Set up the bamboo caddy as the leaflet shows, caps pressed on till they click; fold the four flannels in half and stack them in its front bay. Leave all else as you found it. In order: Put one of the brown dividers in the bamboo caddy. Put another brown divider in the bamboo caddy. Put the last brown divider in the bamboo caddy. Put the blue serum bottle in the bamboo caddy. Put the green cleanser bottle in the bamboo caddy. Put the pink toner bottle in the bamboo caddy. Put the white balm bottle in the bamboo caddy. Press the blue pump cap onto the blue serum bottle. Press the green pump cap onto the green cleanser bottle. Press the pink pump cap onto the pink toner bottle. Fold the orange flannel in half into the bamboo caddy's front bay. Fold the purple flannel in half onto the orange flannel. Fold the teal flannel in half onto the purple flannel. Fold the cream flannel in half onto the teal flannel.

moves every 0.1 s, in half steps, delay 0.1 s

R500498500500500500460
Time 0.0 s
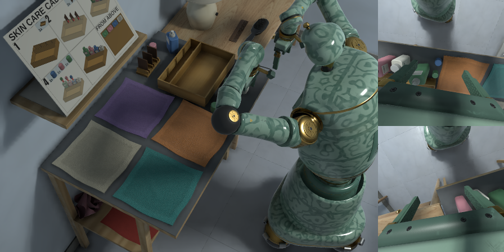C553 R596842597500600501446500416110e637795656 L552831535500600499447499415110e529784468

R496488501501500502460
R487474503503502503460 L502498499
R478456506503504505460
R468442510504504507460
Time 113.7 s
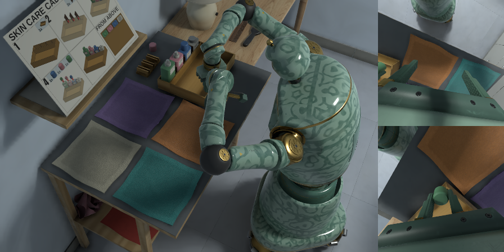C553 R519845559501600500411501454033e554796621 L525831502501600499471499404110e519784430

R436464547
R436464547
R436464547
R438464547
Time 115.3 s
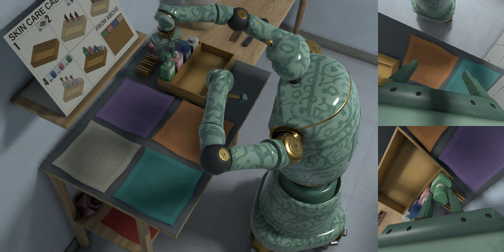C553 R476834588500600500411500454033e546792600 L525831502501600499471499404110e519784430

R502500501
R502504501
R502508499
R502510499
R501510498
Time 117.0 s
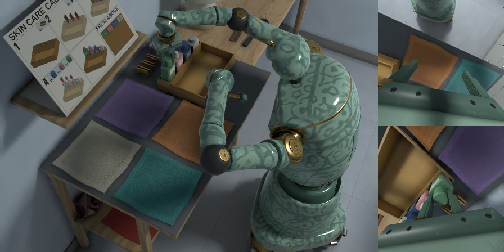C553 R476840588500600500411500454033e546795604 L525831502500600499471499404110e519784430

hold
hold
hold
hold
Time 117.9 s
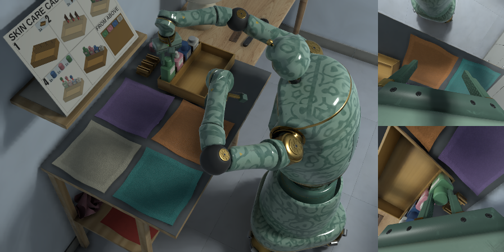C553 R476840588500600500411500454033e546795604 L525831502500600499471499404110e519784430

hold
R500512500
R500516500
hold
R500518500
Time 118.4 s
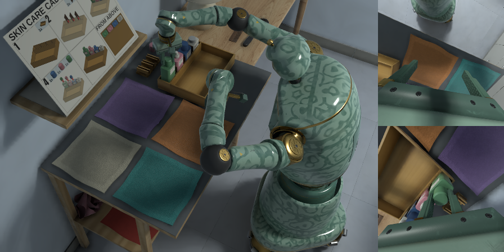C553 R476840588499600500411499454033e546795604 L525831502500600499471499404110e519784430

R500520500
hold
R500522500
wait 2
R500524500
R500526500
R500526500
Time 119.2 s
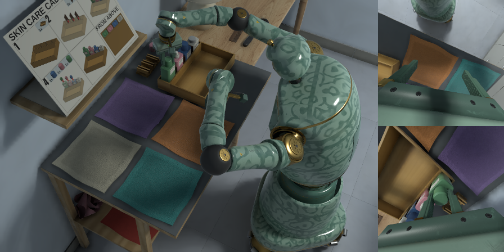C553 R476841588499600500411499454034e546795605 L525831502500600499471499404110e519784430

R500528500
R500528500
R500530500
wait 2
R500518500
R500508500
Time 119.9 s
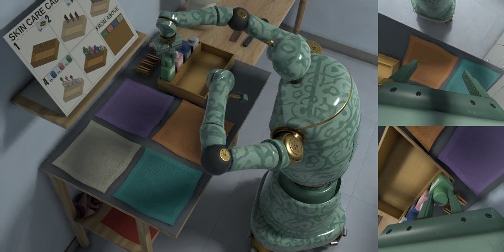C553 R476841588499600500411499454033e546795605 L525831502500600499471499404110e519784430

R500502500
R500498500
R500496500
R500492500
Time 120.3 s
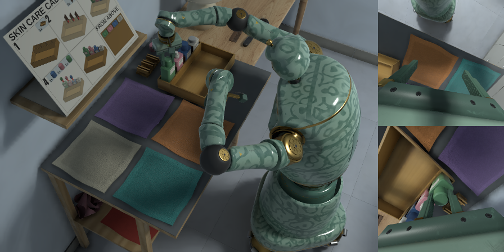C553 R476841588500600500411500454033e546795604 L525831502501600499471499404110e519784430

R502492501
hold
hold
hold
hold
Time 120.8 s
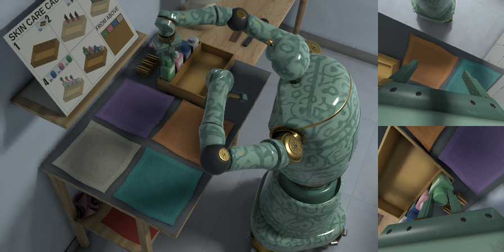C553 R476840588500600500411500454033e546794604 L525831502501600499471499404110e519784430

R502502499
R502506499
hold
R500500500
hold
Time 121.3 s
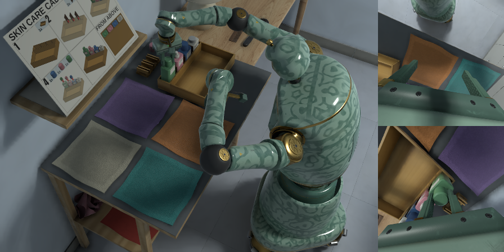C553 R476841588500600500411500454033e546795604 L525831502501600499471499404110e519784430

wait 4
R501502498
hold
hold
R500498500
hold
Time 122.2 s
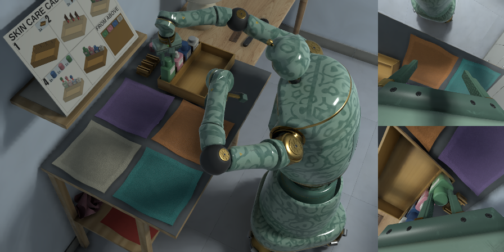C553 R476841588500600500411500454033e546795604 L525831502501600499471499404110e519784430

hold
hold
R502498501500500500521
hold
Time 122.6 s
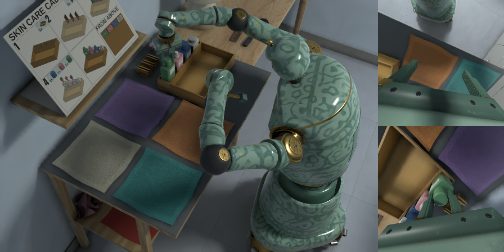C553 R476841588500600500411500454035e546795604 L525831502501600499471499404110e519784430

hold
hold
hold
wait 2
R501484498
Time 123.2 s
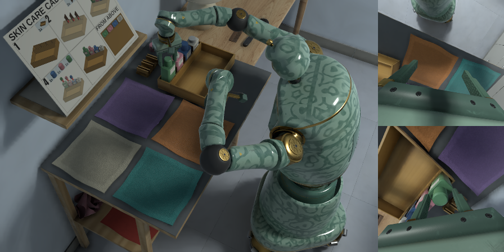C553 R476841588500600500411500454054e546795604 L525831502501600499471499404110e519784430

R502468501
R507458504502496501500
R513456512505492503500
R522466525509488506500
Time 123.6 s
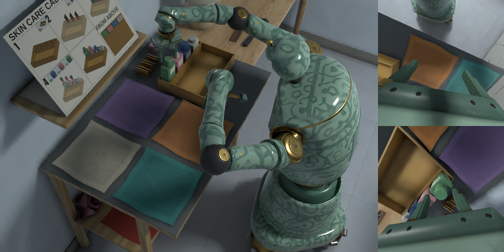C553 R477833589499600502413500451054e547790603 L525831502501600499471499404110e519784430

R532480535512482507500
R531490537512478507500
R524494535510476509500
R518496534510476509500
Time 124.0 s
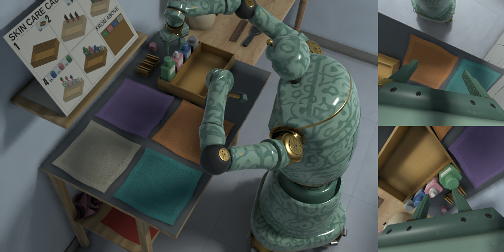C553 R482830596493599509420500440054e553786612 L525831502501600499471499404110e519784430

R515496535510476509500
R517496536510476511500
R518498534510476511500
R515498531510478509500
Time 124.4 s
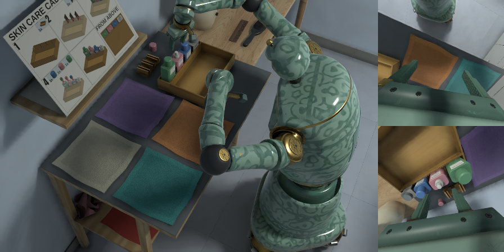C553 R485830604483597514432499427054e560785622 L525831502501600499471499404110e519784430

R512498526509482506500
R509498519507486506500
R508498515505490503500
R506498508501494502500
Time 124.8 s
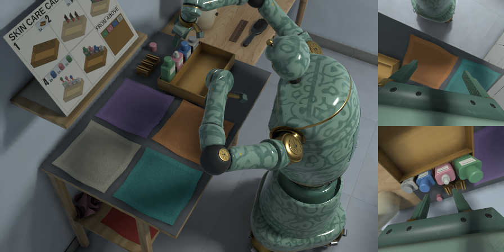C553 R487829609475595517443500418054e567785630 L525831502501600499471499404110e519784430

hold
R500498500500500500500
hold
hold
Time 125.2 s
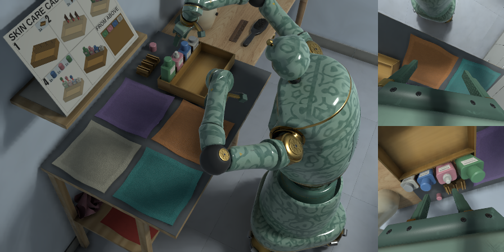C553 R487829610475595517444500417054e567785630 L525831502501600499471499404110e519784430

B502499500
B505498500
B508497500
B511496500
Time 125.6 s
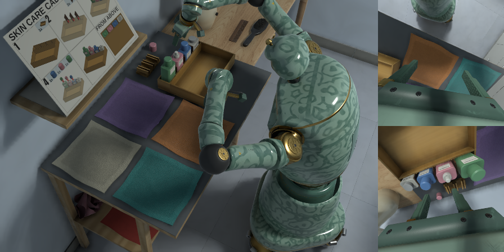C553 R486829611475595517444500417054e566785631 L524831503500600499471499404110e519784431

B513495500
B516495500
B517494500
B518494500
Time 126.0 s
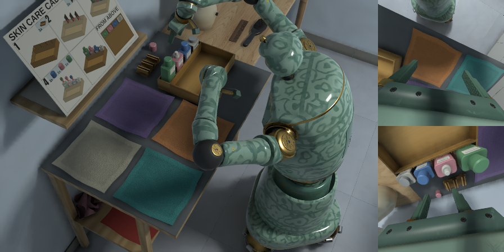C553 R480829615475595517444500417054e560785635 L518831507501600499471499404110e512784436

B518494500
B518494500
B516494500
B514494500
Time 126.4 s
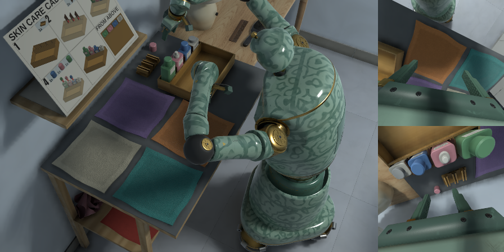C553 R474829619475595517444500417054e555785639 L512831511501600499471499404110e507784439

B512495500
B510497500
B506498500
B503499500
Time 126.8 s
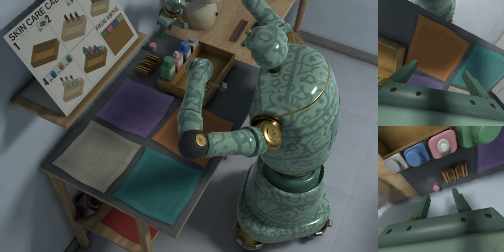C553 R470829623475595517444500417054e550785643 L507831515501600499471499404110e502784443

hold
hold
hold
R493508511500498500500
R484518523501496502500
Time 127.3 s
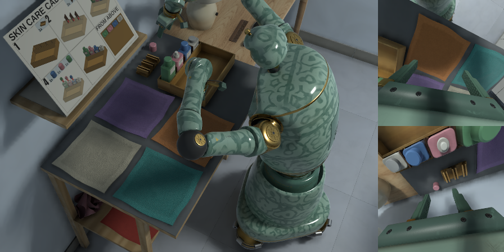C553 R470829623475595517444500417054e550785643 L507831515501600499471499404110e502784443

R477528533501494502500
R470534542501494502500
R467538547501492502500
R464542548503490505500
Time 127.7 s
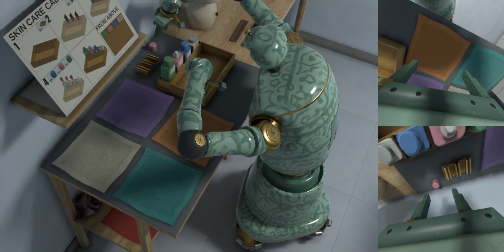C553 R465835629473595517447500415054e548789644 L507831515501600499471499404110e502784443

R467546547503492505500
R470552544501494502500
R474560534
R481564526
